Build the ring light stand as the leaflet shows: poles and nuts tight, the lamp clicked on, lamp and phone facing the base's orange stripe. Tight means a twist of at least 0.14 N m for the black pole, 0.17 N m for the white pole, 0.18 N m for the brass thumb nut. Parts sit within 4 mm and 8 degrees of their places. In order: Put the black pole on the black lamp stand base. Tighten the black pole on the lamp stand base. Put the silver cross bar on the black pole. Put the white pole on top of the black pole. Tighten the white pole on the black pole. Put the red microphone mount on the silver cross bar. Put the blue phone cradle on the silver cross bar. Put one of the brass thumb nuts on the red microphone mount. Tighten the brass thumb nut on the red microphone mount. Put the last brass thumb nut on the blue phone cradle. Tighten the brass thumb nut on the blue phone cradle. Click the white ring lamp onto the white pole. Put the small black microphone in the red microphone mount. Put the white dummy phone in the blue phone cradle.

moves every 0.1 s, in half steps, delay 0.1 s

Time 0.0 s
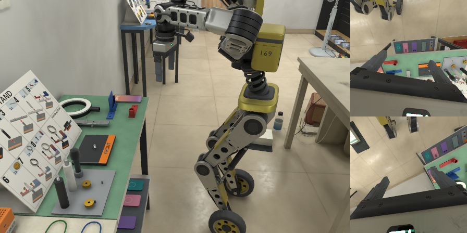C531 R503597589500600500465500406110e543535649 L491605498500600500465500406110e546549451

hold
B500500502
B499500505
B498500511
B497500517
B497500523
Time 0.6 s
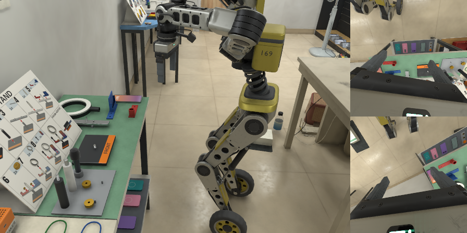C531 R503597587500600500467500405110e542535648 L493605496500600500467500405110e548549450

B496500528
L501500498 B495500533
B494500537
R501500498 B494500542
B493499548
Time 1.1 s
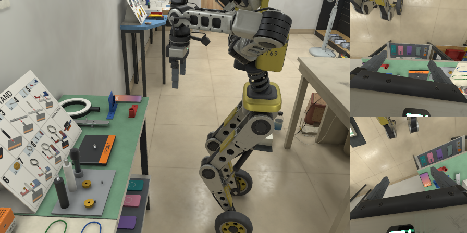C531 R503597576500600500479500402110e535535642 L505605484500600500479500402110e564549446

B492499553
B491500557
B491500560
B490499564
R500500500 B490499568
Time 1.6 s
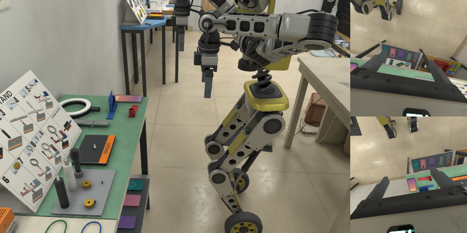C531 R507597557500600500501500400110e524535629 L528605468500600500501500400110e593549443

B489499571
L501500498 B489499574
B489499577
R500500500 B488499579
B488500580
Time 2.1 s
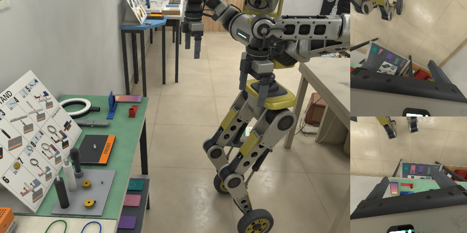C531 R518597534500600500529500404110e515535608 L564605455500600500529500404110e632549449

B488500582
B488499584
B487499584
B487499584
B487499585
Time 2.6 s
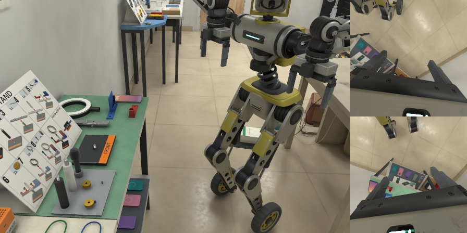C531 R536597515500600500555500416110e511535583 L602605452500600500555500416110e672549468

B487499585
B487499584
B488499583
B488499582
B488499580
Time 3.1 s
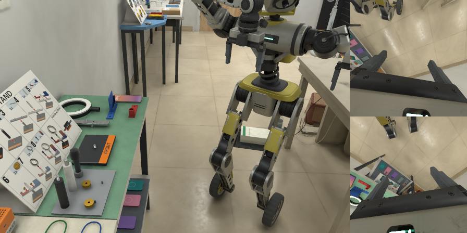C531 R564597500500600500580500441110e516535557 L648605464500600500580500441110e705549500

B488499577
B489499575
B489499572
B489499569
B490500566
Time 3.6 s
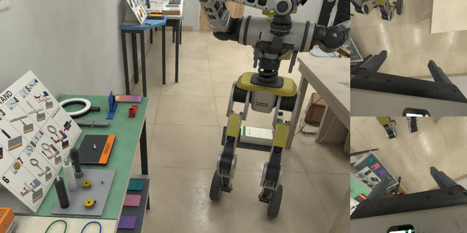C531 R589597495500600500594500466110e528535536 L680605485500600500594500466110e725549536

B491500563
B491500559
B492499554
B493499550
L498500499 B493500545
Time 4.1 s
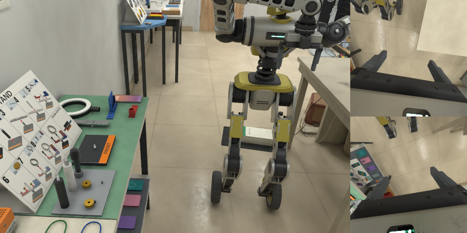C531 R610597497500600500599500488110e541535522 L700605507500600500599500488110e733549569

B494500540
B495500535
B495500530
R498500499 L498500499 B496500525
B497500520
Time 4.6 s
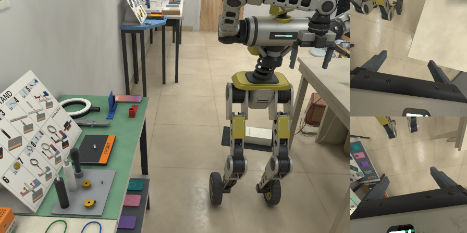C531 R622597500500600500600500502110e551535516 L710605523500600500600500502110e734549589

B498500514
R498500499 L500500497 B499500508
hold
B502500496
B505500489
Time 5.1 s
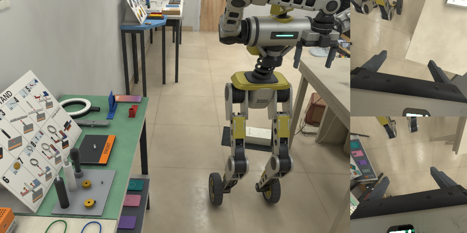C531 R624597501500600500600500506110e554535514 L712605527500600500600500506110e734549596

B509500483
B513500476
R498500499 B516499469
L498500499 B519499462
B522499456
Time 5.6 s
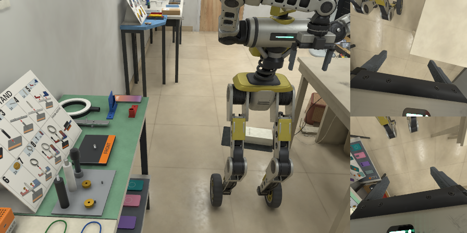C531 R617597494500600500600500497110e548535513 L706605512500600500600500497110e734549581

B525499450
B527499445
L498500499 B530498440
B533498435
B535498431
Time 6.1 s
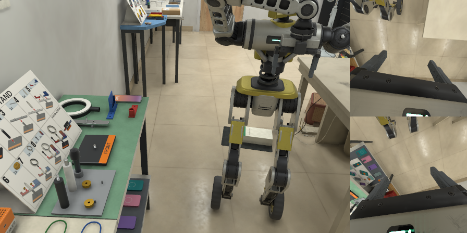C531 R597597481500600500597500476110e535535513 L688605479500600500597500476110e730549543

B536498427
R499500502 L498500499 B538497424
B540497422
L498500499 B541497420
B541497418
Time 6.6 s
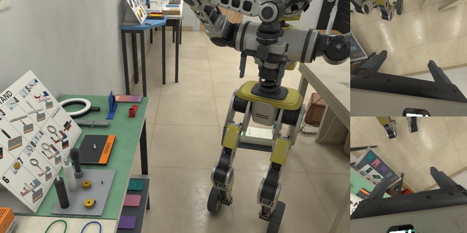C531 R566597469500600500586500449110e515535518 L652605441500600500586500449110e712549491

B541497417
B541497417
B542496417
B542496418
B540497419
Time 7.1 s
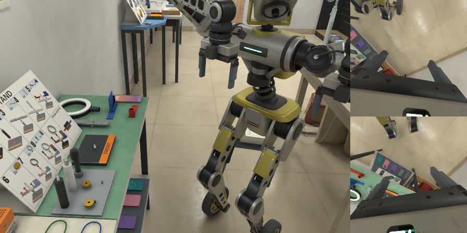C531 R529597467500600500566500425110e497535530 L603605414500600500566500425110e675549443

B539498421
B538498424
B536497428
B534497431
B533498435
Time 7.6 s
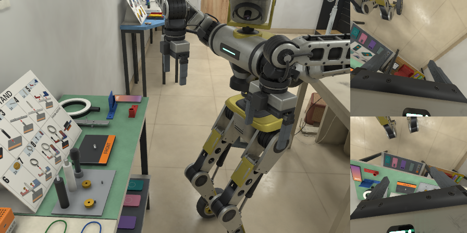C531 R496597476500600500541500409110e483535545 L551605403500600500541500409110e628549410

B531499440
B528499445
B524499451
B521499457
L503500500 B519499463
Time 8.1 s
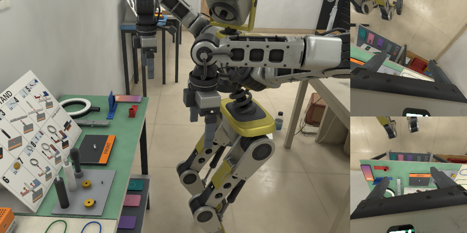C531 R475597488500600500521500402110e477535559 L513605405500600500521500402110e587549395

R501500498 B516499469
B512500475
B508500482
R501500498 L504500498 B505500490
hold
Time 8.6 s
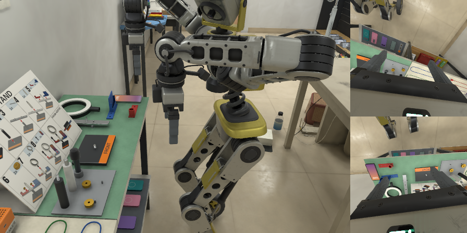C531 R466597495500600500511500401110e475535566 L496605409500600500511500401110e567549391

hold
hold
hold
hold
hold
L498500499502498501500
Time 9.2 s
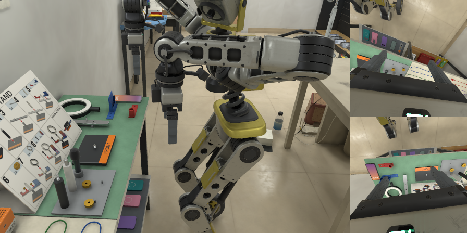C531 R466597495500600500511500401110e474535567 L496605409500600500511500401110e566549391

L495502494503492502500e502510494
L490504490508486503500e501522488
L483508485511480505500e499532484
L479512482515474506500e500542480
L475516479520470507500e498550479
